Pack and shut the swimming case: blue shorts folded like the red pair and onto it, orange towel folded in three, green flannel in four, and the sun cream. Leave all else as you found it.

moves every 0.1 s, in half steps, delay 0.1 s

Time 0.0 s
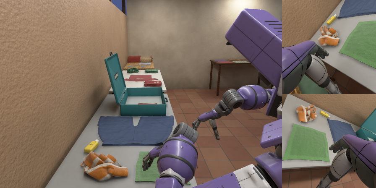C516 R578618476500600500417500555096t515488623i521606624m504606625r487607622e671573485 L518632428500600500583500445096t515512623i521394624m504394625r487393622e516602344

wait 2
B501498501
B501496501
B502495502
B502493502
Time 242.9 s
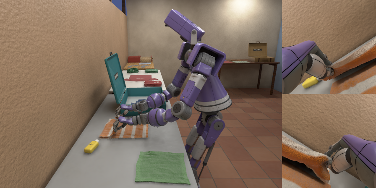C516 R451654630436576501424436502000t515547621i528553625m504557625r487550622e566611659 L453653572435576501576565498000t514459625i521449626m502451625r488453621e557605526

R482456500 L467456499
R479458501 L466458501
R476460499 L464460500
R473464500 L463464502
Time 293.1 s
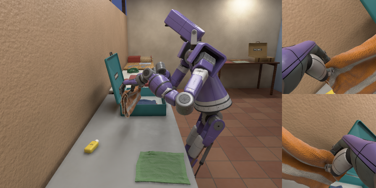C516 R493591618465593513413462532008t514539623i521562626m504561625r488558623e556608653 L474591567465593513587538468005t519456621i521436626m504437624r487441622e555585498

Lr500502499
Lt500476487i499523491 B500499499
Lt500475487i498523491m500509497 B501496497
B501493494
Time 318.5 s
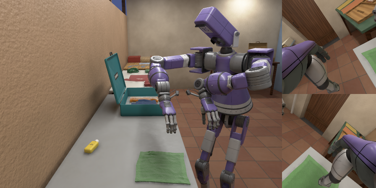C516 R537615487503599488512488401071t515504625i521590625m504589625r487590622e526546587 L585614493503599488489512599071t515496624i521410625m504410625r487410622e630548472

R498540499e488606514 L501542498e481534488
R500532500e491592509 L500536500e482532491
R498532499497500501500e496596509 L498534499497500501500e484532492
R499526497e500594504 L498528499e486528493
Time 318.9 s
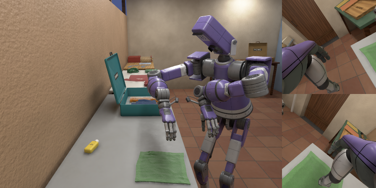C516 R537624487503599488512487401071t515504625i521590625m504589625r487590622e523570590 L585624492503599487489513599071t515496624i521410625m504410625r487410622e626556470

Re502582501 L498516499e492520494
R501500498499500502500e505552498 L499502497499500502500
R501496498e504520500
hold
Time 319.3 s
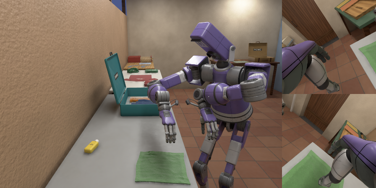C516 R536627487502599487512487402071t515504625i521590625m504589625r487590622e523587590 L585626492502599486489514598071t515496624i521410625m504410625r487410622e624561468

hold
hold
R469522500501502498500 L470522494501502498500i500501500e477482515
R440542499503506499500i500499500r500499500 L440542486503506499500t500499500m500501500r500501500e460468527
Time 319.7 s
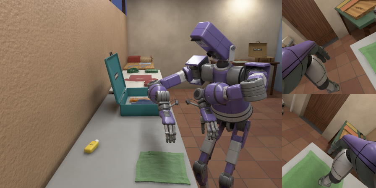C516 R536626486501599486512486402071t515504625i521590625m504589625r487590622e523587590 L584627492502599486489514598071t515496624i521410625m504410625r487410622e624560468

R424550500504508500500t500501500 L424548478503508499500e459486529
R427548500504508502500t500500499 L426546479504508500500i500501500e470514521
R429548499502508501500t500505500i500497500m500498500 L429548481504508502500m500501500e472528520
R431550500503510499500t500502500i500498500r500498500 L431550482504508502500t500499500i500502500r500501500e475532519
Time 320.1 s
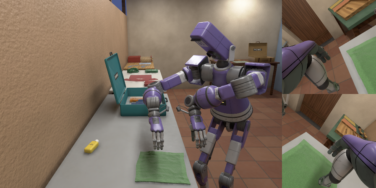C516 R520637487501599489506489401070t515505624i521589625m504589625r487589622e524589590 L568637488502599489494512599069t515495624i521411625m504411625r487411622e616558474

R429552499504510500500t500506500i500496500 L429552481505510503500t500494500i500504500m500502500e473534523
R434554499506510501500t500499500i500499500 L434554481506512501500t500499500i500502500m500500501r500502500e483544516
R447552499504512502500t500499500i500501500 L448554483504512500500t500499500m500501500r500501500
R462554499504510502500i500501500 L462556490504510502500t500501500e494554513
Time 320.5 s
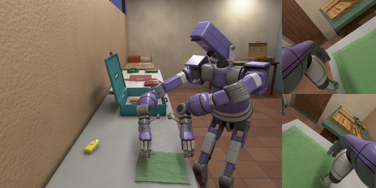C516 R505648487501600492499492400064t515508624i521586625m504588625r487588622e526592584 L554648484501600492501508600064t515492624i521414625m504412626r487412622e611566478

R476550499504508502500i500501500 L472550493504508502500e500554509
R483546498502506501500 L482546496502506501500
R489540499502504501500 L490542497502504501500
R496532500 L494536499
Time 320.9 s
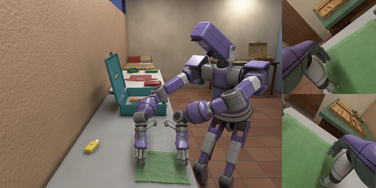C516 R500659486500600494493494400065t515507624i521587625m504588625r487588622e530595579 L548658483501600494507506600065t515493624i521414625m504413625r487412622e610576481

R497528501 L498528499
R500522500 L502522501
R500520500500502500500 L502520501
R500518500 L500518500500502500500
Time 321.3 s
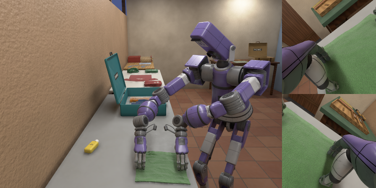C516 R500664486500600495493495400065t515507624i521587625m504588625r487588622e532598576 L548664483500600495507505600065t515493624i521414625m504413625r487412622e609580483

R500512500 L500512500
L502510501500500500500
hold
Lt501501500
Rt500503500i500498500m500497500r500497500 L501508498t501499500i500502500m500503500r500503500
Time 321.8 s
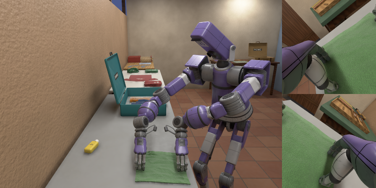C516 R500665486500600495492495400066t515506624i521587625m504588625r487588622e533598575 L548665483500600495508505600064t515493624i521414625m504413625r487412622e610582483

R500508500504500500500t500507500i500496500m500498500r500494500 L501508498503500499500t501493500i500505500m500502500r500507500
R500508500507500499500t501519499i500490500m500495500 L501508498507500499500t501484500i500509500m500504500r500507500
Rt502532496i499483499m501491499r500495500 Lt502472496i500515499m500508499r500505500
Rt503537491i499479497m501488498r500495500 Lt503464492i500520497m500512498r500504500
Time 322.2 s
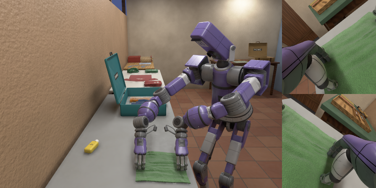C516 R500665487500600498492499400050t515517624i521580625m504584625r488582622e533598574 L548665483500600499508501600052t515485624i521420625m504416625r487419622e610582482

Ri499482496m500487498r500491500 Li500518497m500512498r500507500
Rt501511496i500489497m500491499r500491500 Lt501488496m500508499r500508500
Rt499496502i500498500m500497500r500495500 Lt499504502i500502500m500502501r500505500
Rt498485506i501504502m500502502r500499500 L502502501498500499500t498516506i500495502m500498502r500501500
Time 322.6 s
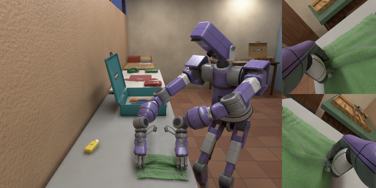C516 R500666486500600498492498400008t518544617i520564623m504570623r488573622e533598573 L548666483500600498508502600007t518456618i521437623m505430623r487427622e610582482

R499502502497500501500t497477506i501509502m500505502r500503500 Lt498523506i500490502m499496502r500498500
Rt498481505i500507502m500502502r500501500 L500502500498500499500t498517504i500492502m499498502r500501500
Rt499485502i500506501r500499500 L500504500497500501500t499513503i500493502r500501500
R500506500498500499500t500494502i500499501m500498501r500497500 Lt500505502i500500501m500501501r500503500
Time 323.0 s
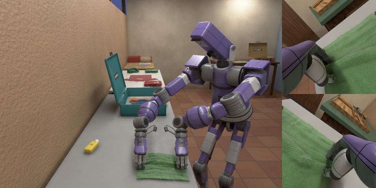C516 R500665486500600497492497400031t515526623i521572625m504573625r488574622e533598574 L548665483500600497508503600031t515474623i521429625m504428625r487427622e610582483

Rt500503500i500498500m500499500r500494500 L502506501498500499500t500498500i500502500r500505500
R501508503497500501500t501514498i500492499m500497499 Lt501486497i500509498m500504499r500505500
R501508503497500501500t502527492i500486496m500494497r500496500 L502508501496498500500t502474492i500515496m500508498r500504500
R499508502496500500500t504533487i499482494m500490497r500497500 Lt504468487i499518494m501510496r500503500
